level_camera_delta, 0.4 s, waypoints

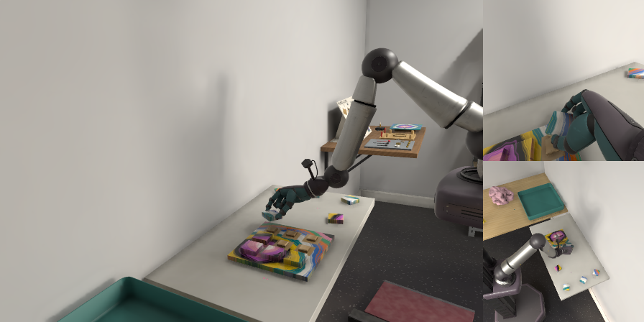R 78 463 1024, -68 63 -37, -47 1 88, 30, tips 15 15 125, 16 75 125, 6 45 63, -10 42 56, -22 42 51. Camera 524, -2 26 96, 100 6 0

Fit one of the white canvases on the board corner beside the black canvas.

R494503466506445495485t501516498i502485497r500499501l500500500
